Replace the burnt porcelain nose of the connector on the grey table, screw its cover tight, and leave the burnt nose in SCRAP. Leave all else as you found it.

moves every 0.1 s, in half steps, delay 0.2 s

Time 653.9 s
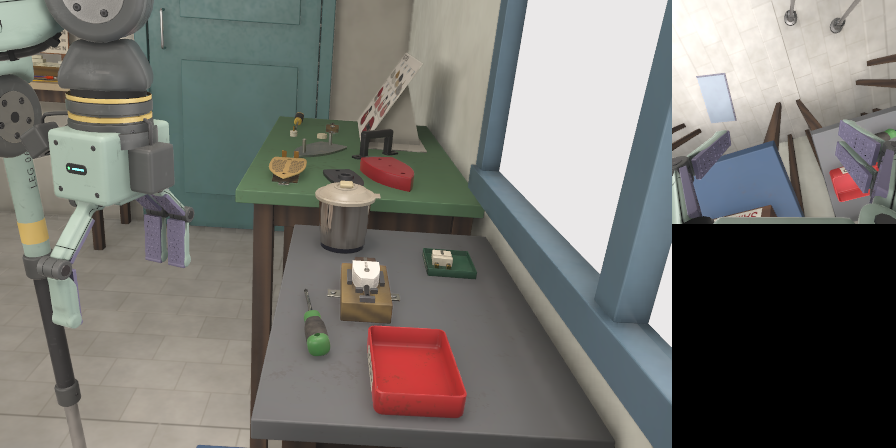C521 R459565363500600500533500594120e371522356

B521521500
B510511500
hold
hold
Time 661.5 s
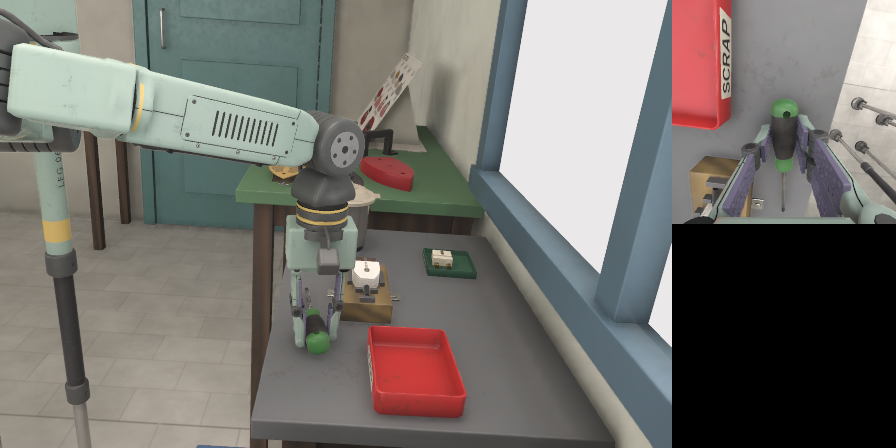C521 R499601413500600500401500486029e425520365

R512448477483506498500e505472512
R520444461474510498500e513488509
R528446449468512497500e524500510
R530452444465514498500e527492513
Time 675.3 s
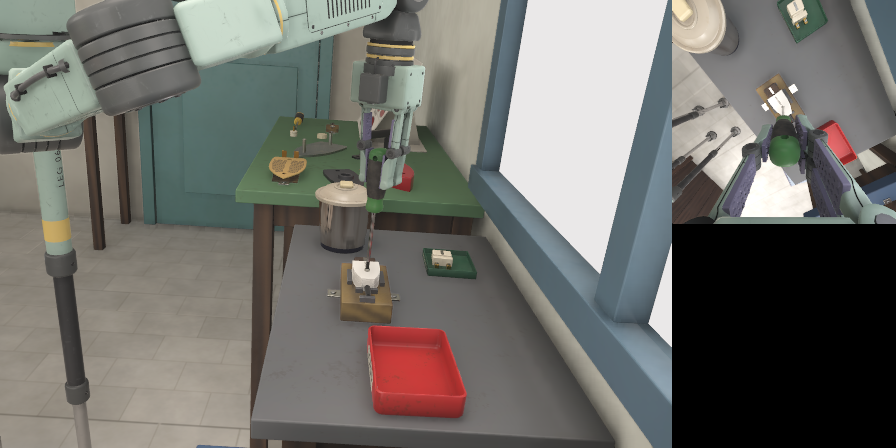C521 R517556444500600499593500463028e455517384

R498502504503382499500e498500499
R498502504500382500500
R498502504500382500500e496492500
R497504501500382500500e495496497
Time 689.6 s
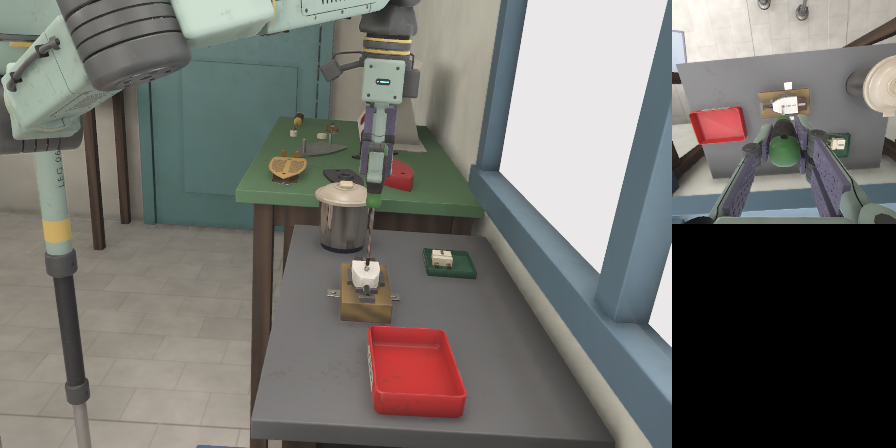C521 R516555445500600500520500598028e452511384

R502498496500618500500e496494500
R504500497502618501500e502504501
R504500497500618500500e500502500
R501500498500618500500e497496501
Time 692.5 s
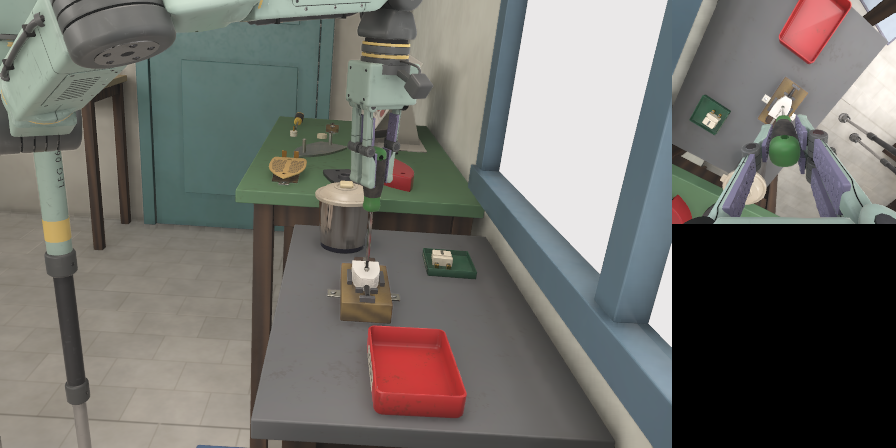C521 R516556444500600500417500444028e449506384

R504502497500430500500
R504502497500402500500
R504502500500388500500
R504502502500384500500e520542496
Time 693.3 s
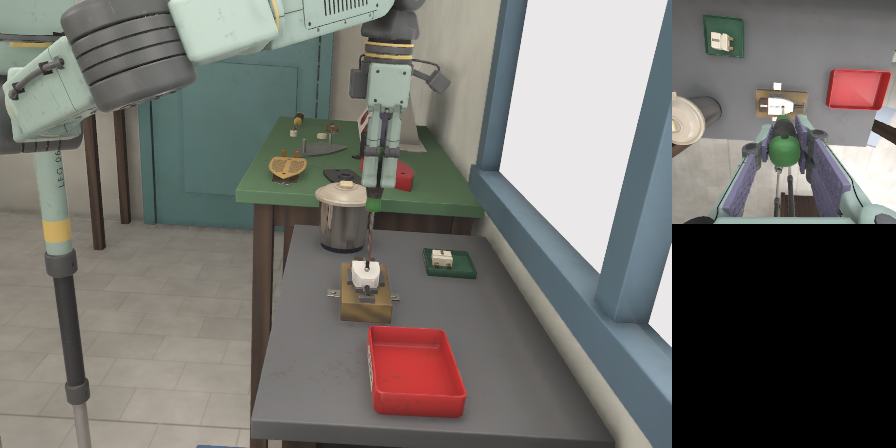C521 R517556444500600500525500403028e454517383

R501502503500382500500e500500500
R501502503500380500500e500500500
R500502504501380498500e502502501
R500502504500380500500e500500500
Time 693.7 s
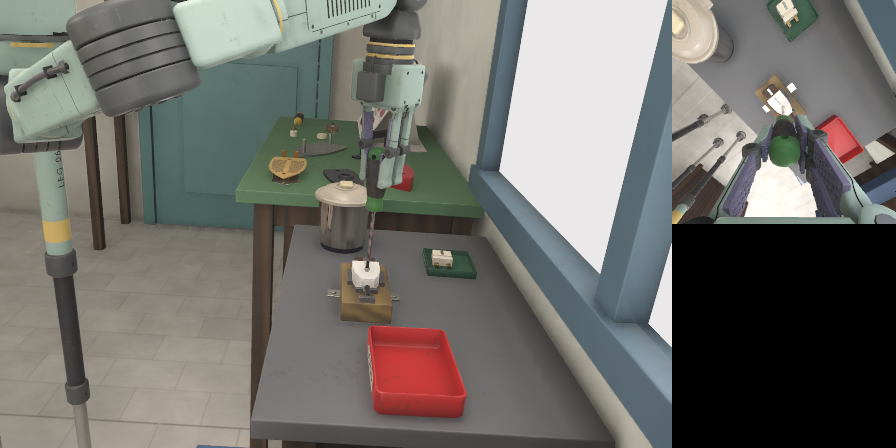C521 R517556444500600500588500453028e454516383

R501502503500382500500
R499502502500382500500e500500500
R499502502500384500500e498498499
R496502503501382498500
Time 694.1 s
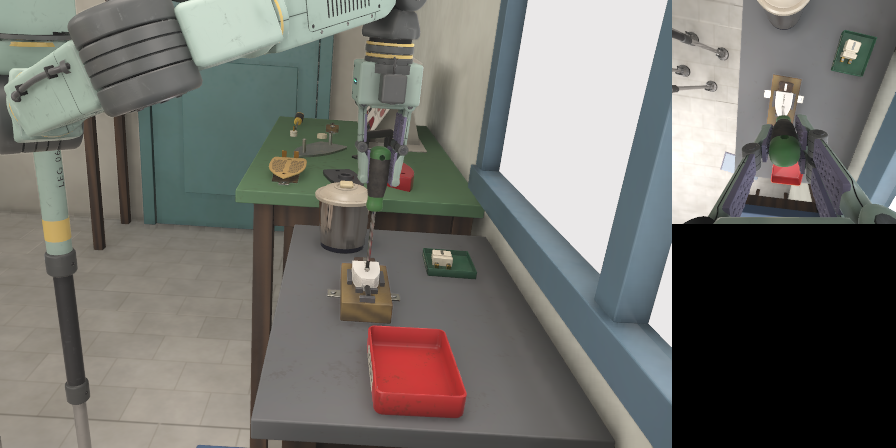C521 R517556445500600500594500534028e455517384

R496502503500382500500e496498498
R497502501500380500500e498498499
R497502501500382500500e495494497
R498502499500380500500e496498498
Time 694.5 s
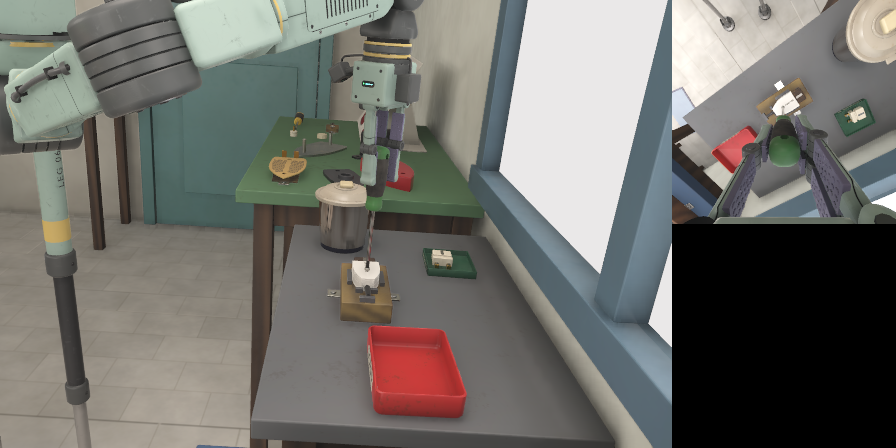C521 R516556445500600500539500592028e454517384

R498502499500384500500
R498502499500394500500
R498502499500408500500
R500502500502444501500
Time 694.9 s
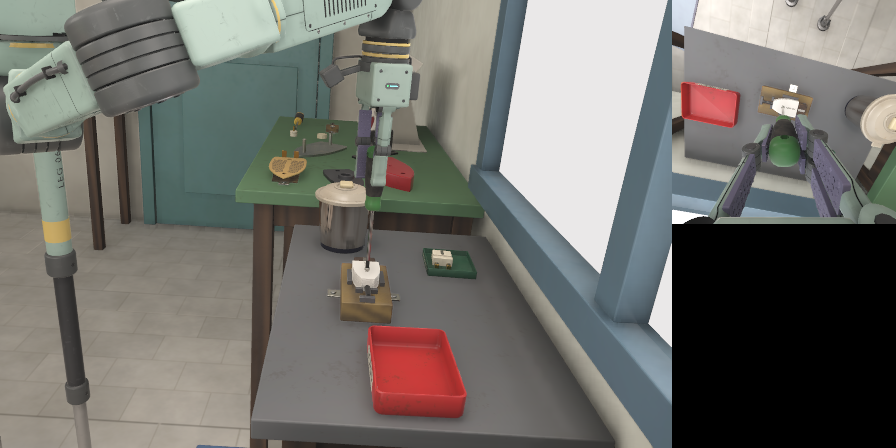C521 R516556445500600499460501592028e454518383

hold
R500502500
R500502500500500500500
hold
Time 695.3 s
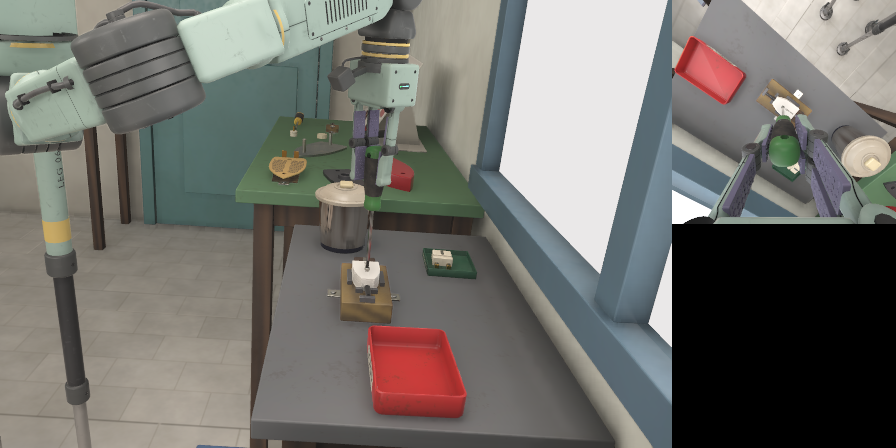C521 R516556445500600500439500579028e455521383

hold
R500496500500506500500
R500492500500514500500
R502490501500542500500
R501496503500572500500
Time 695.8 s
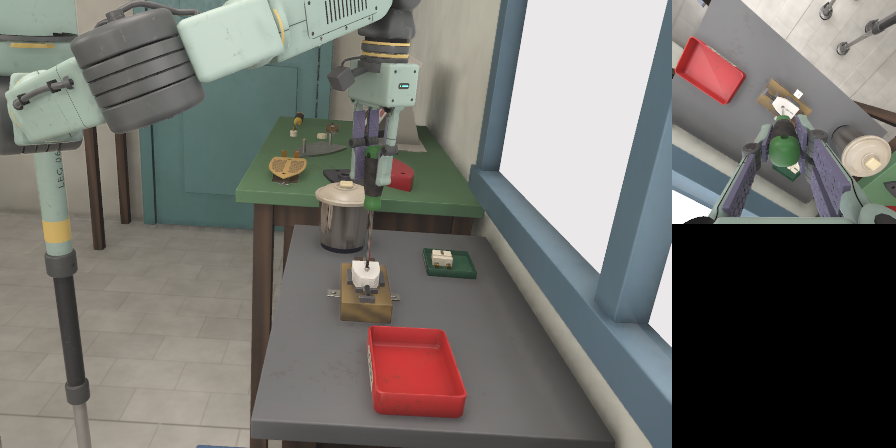C521 R516555445500600500442500581028e455520383

R503500504500596500500
R502500501500608500500e486464502
R504498500501614498500
R503498499501618498500
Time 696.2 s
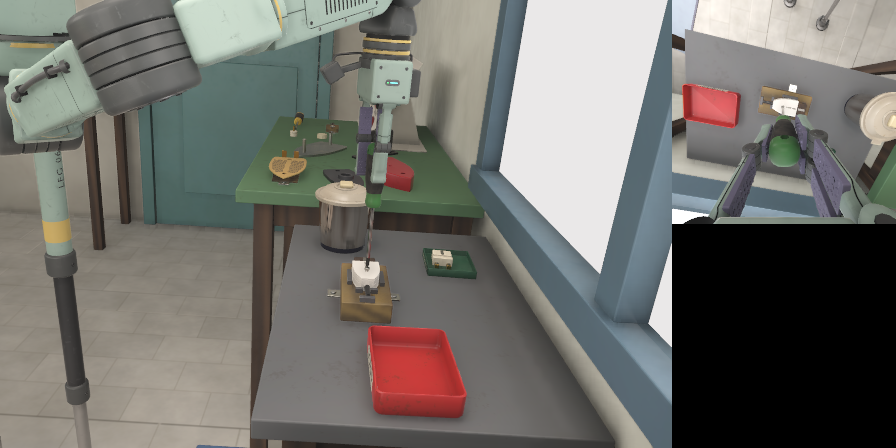C521 R516555445500600500498500600028e454515384

R502500501500616500500
R503500499502618501500
R503498499500620500500e495490502
R504498497500618500500e497496501
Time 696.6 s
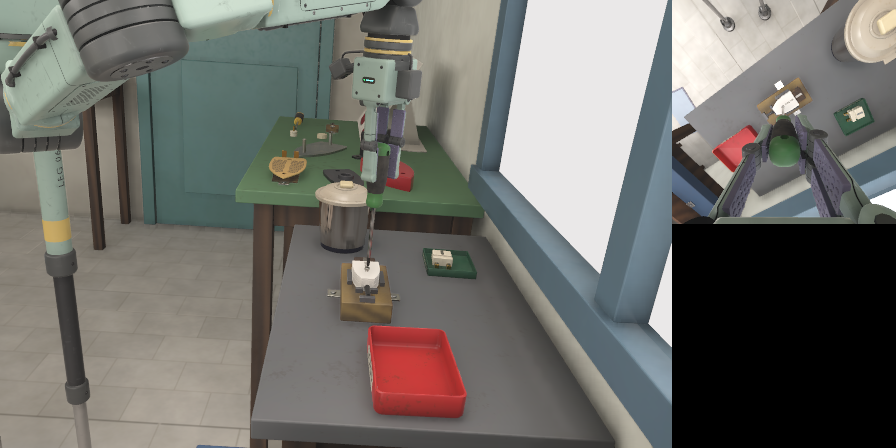C521 R517555445500600500565501576028e451509385

R504500497500616500500e503508499
R502500496500618500500
R499500497500618500500e499504497
R500500496500618500500e496496498
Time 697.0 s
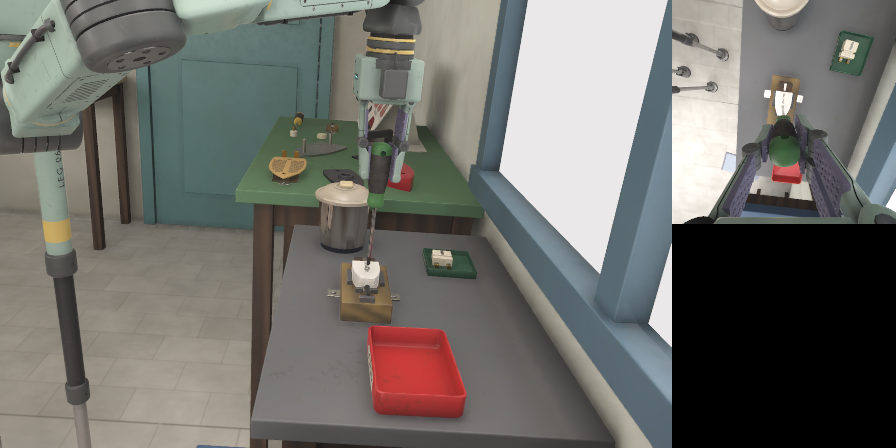C521 R517555445500600500600500494028e451507385

R499502497500616500500e503510495
R499500497500616500500
R499500497500618500500e496500498
R497498496500618500500e496498498
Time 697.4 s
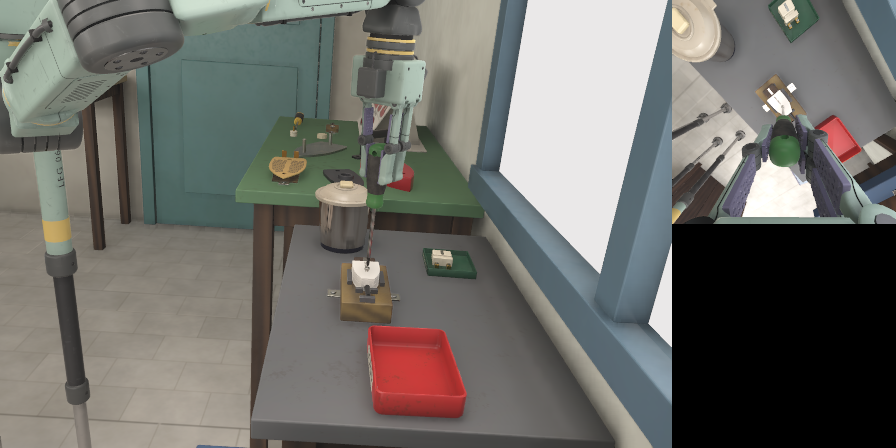C521 R517555444500600500563500423028e450507385

R496500498500618500500e500508496
R498500499500618500500e498500499
R497500501500618500500e501504498
R496498498500616500500e498500499
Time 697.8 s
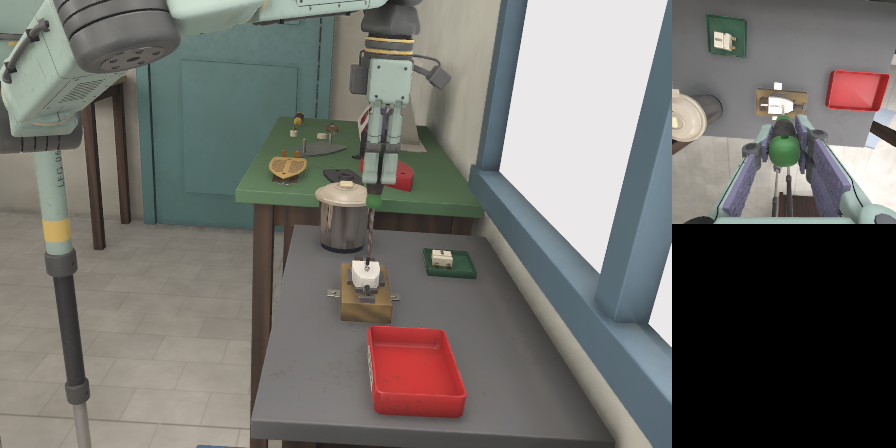C521 R517555443500600500486500401028e450508384

R496498500500608500500
R497500501500592500500e503506499
R499500502500554500500
hold
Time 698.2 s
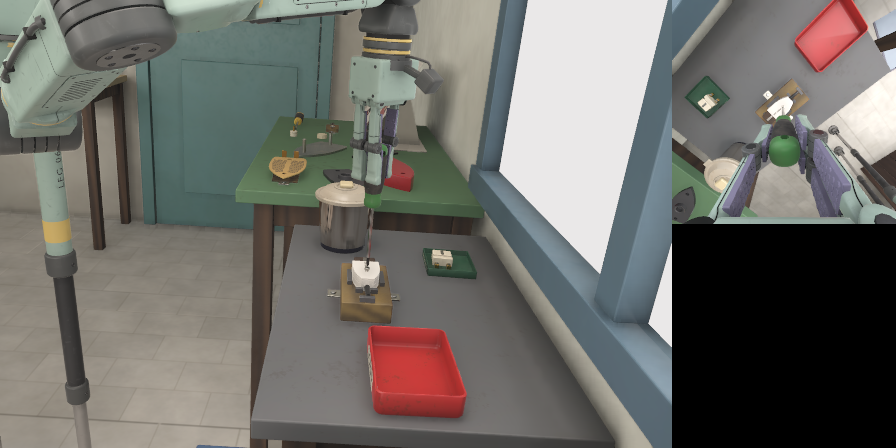C521 R516554443500600500422500437028e449507384

hold
R500498500500500500500
R500500500
R500502500
R498506499
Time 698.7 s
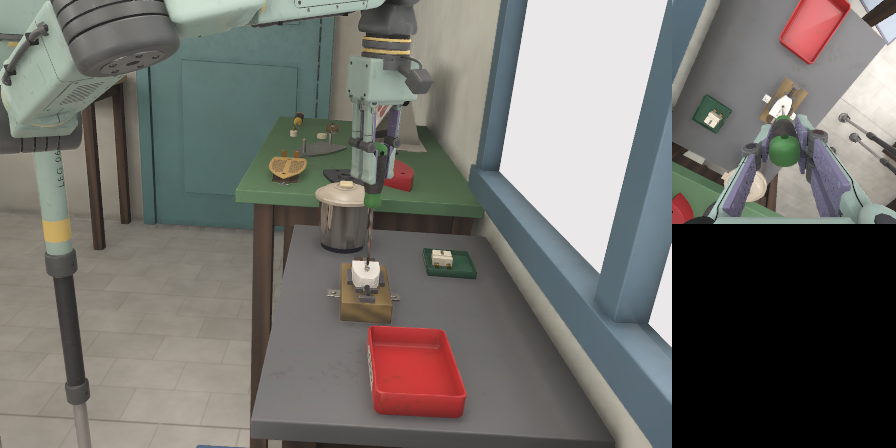C521 R516554443500600500417500444028e450508384

R500508500
R500508500
R500506500
hold
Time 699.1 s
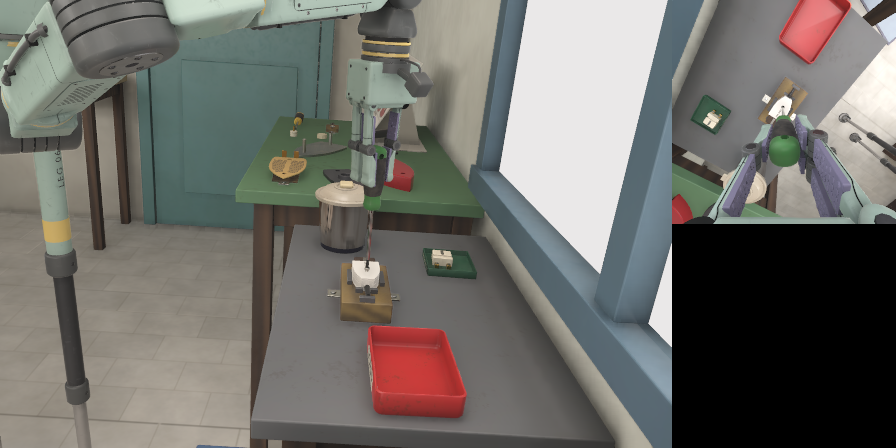C521 R516556443500600500417500444028e450509384

hold
R502502501500468500500e508518497
R503502499500434500500
R504502500500406500500
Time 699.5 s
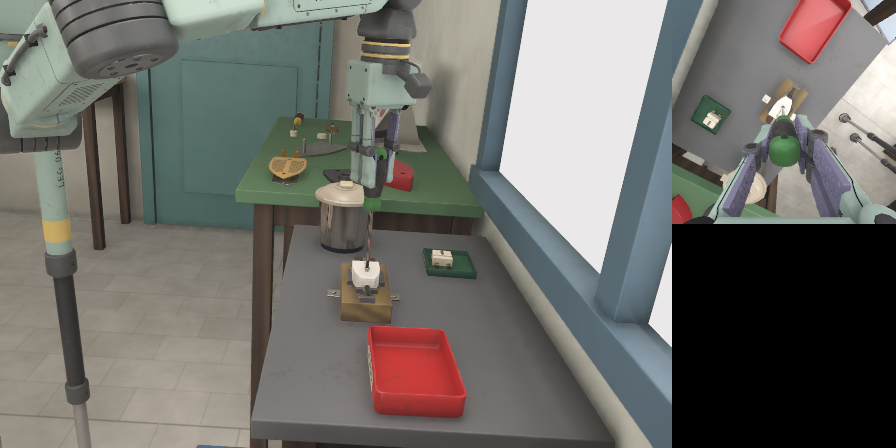C521 R516556443500600500421500439028e450510383

R504502500500394500500
R504502502500388500500
R504502502500388500500e507516499
R502502501500388500500e502502501
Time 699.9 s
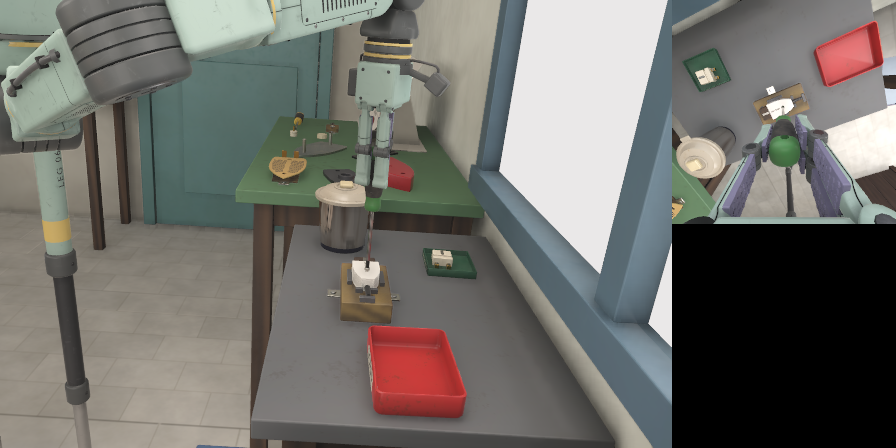C521 R517556443500600500480500402028e453516383

R502502501500386500500
R504502502500388500500e500500500
R503502504500388500500
R503502504500386500500e504510500
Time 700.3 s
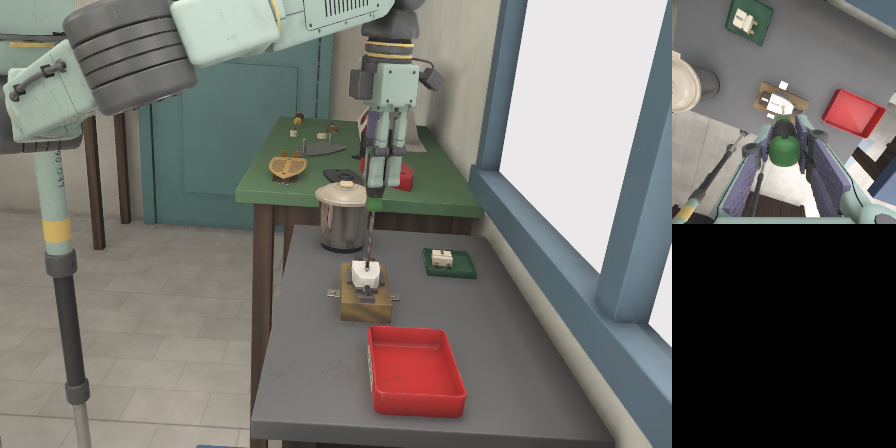C521 R517556444500600500555500416028e454517383

R501502503500388500500e498500499
R501502503500388500500e496498498
R500502504501388498500e500500500
R500502504500386500500e498498499
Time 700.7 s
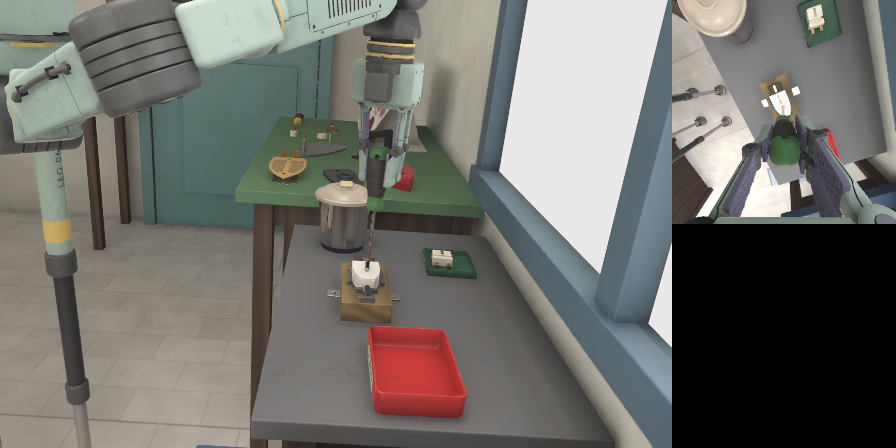C521 R517556444500600500595500470028e455517384

R498502504500388500500
R499502502501388498500e496498498
R497502501503388499500e495496497
R497502501502390501500
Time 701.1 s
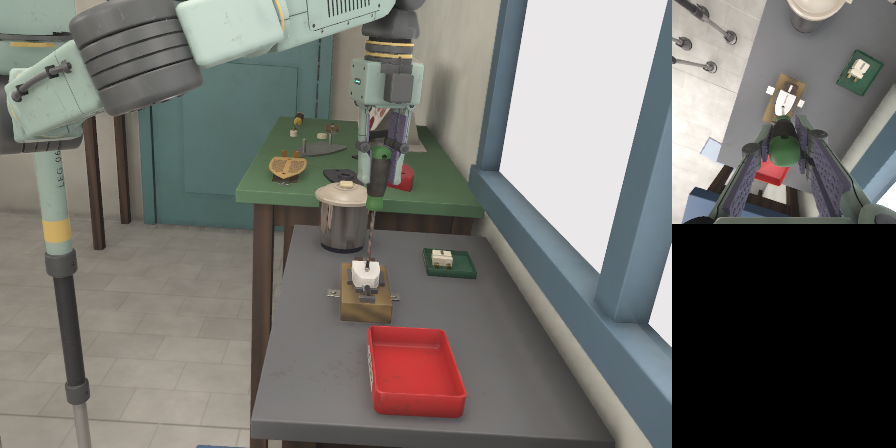C521 R517556445500600499583500556028e455517384

R496502503500388500500e496496498
R497502501500388500500
R498502499500390500500e502512496
R498502499500400500500
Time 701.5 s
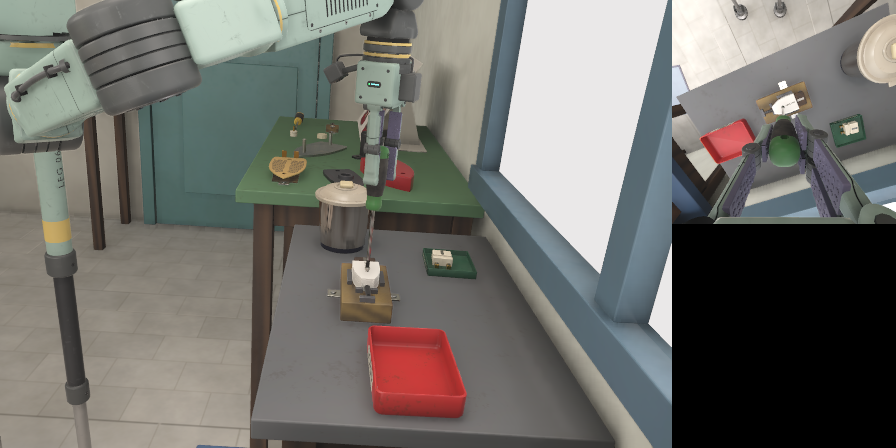C521 R516556445500600500519500598028e454516384

R498502499500416500500e495494497
R498502499500446500500e490484497
R500502500
R500502500500496500500
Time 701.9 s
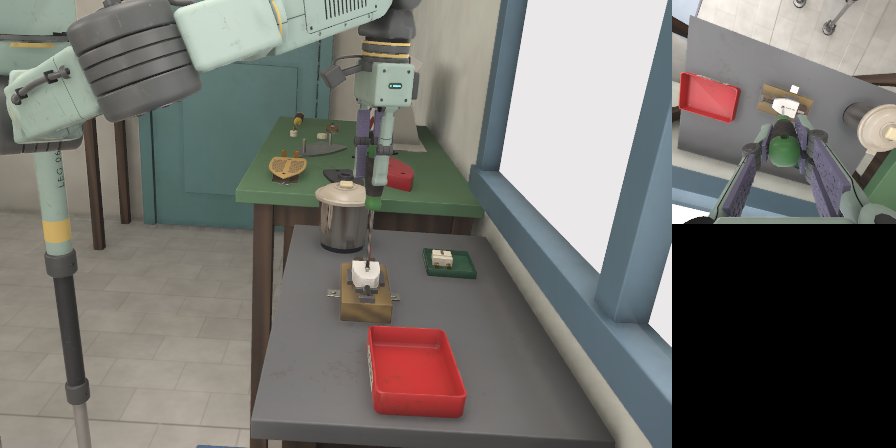C521 R516556445500600500462500592028e454517383

hold
hold
R502496501502506501500
R502492501502516501500
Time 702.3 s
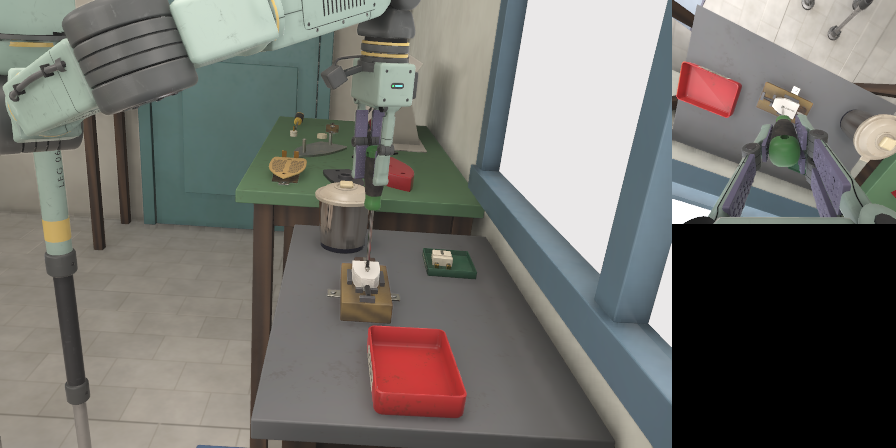C521 R516556445500600500460500592028e454516383

R502492501500542500500
R501494503500570500500
R502498501500596500500
R504500502500610500500e485460508
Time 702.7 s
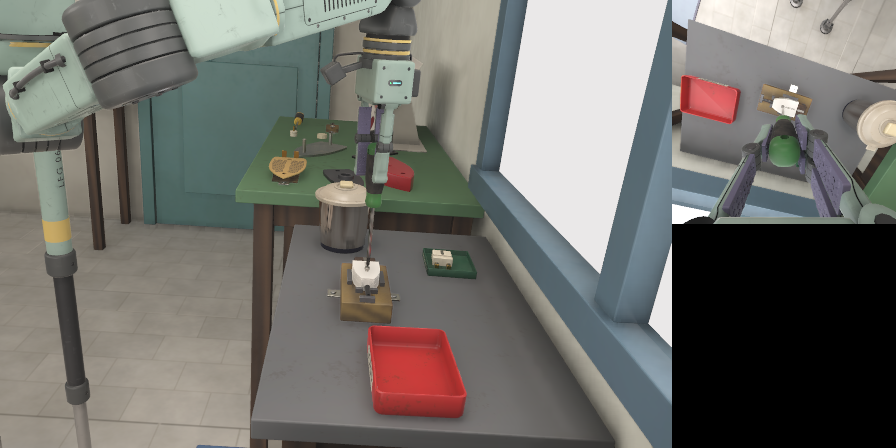C521 R516555445500600500486500599028e453514384

R503500499500616500500
R503498499500616500500e494484504
R504498497501620498500
R503500499500618500500e502502501
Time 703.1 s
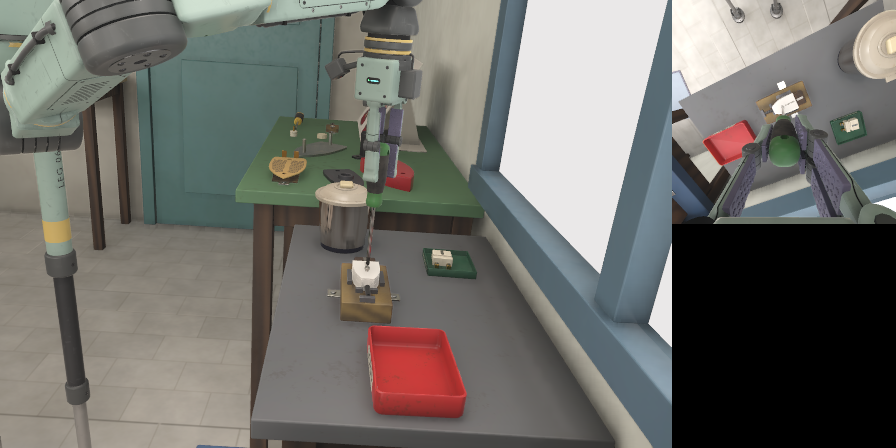C521 R517555445500600500552500585028e451508385

R504498497500618500500e500500500
R503500499500618500500e504510497
R502500496500618500500e499502497
R499500497500616500500e497494501
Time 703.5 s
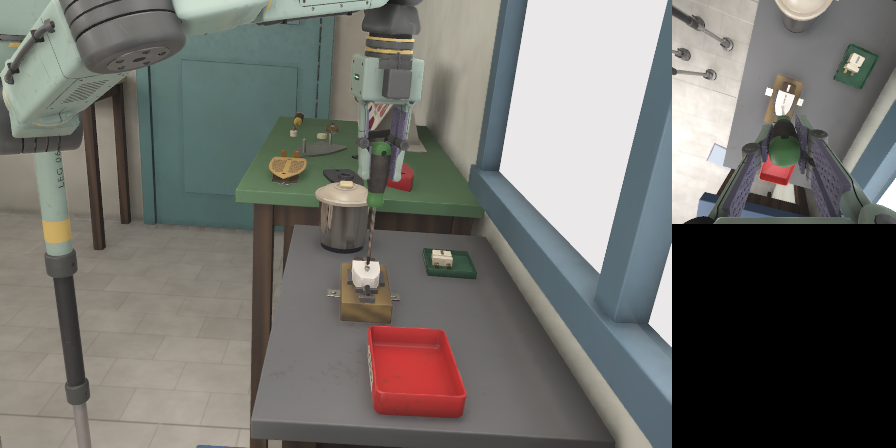C521 R517554445500600500598500519028e451508385

R500500496500616500500e496498498
R500500496500616500500e496498498
R499500497500616500500e500506496
R499500497500616500500
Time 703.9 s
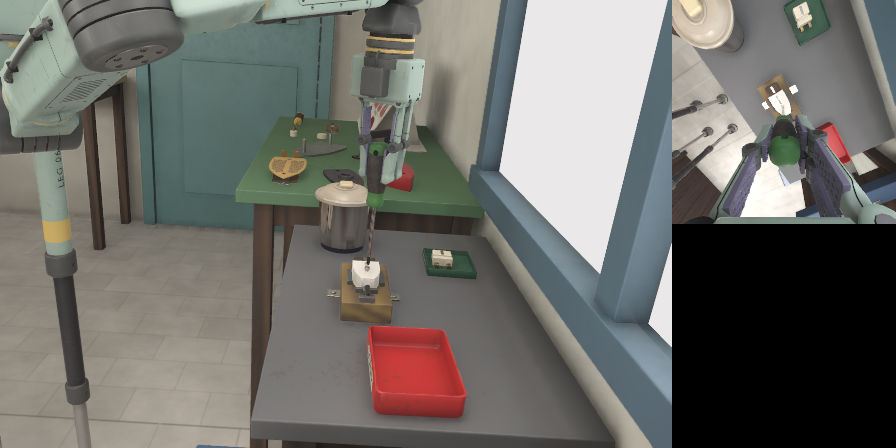C521 R517554444500600500581500441028e450507385

R496500498500618500500e499502497
R496500498500616500500e496498498
R496500498500618500500e502510496
R498500499500616500500e497498501
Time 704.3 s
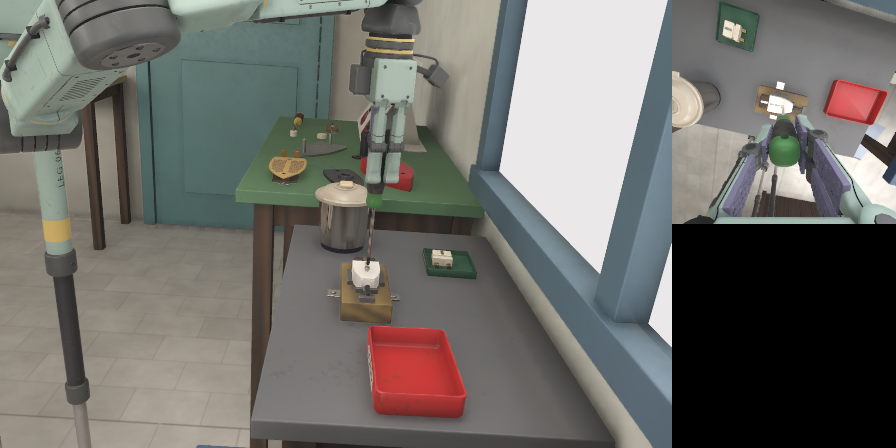C521 R517555444500600500501500400028e450507384

R497500501500616500500e501506498
R497498501500616500500e498498499
R496500503500606500500e498496499
R497500501500588500500e501504498
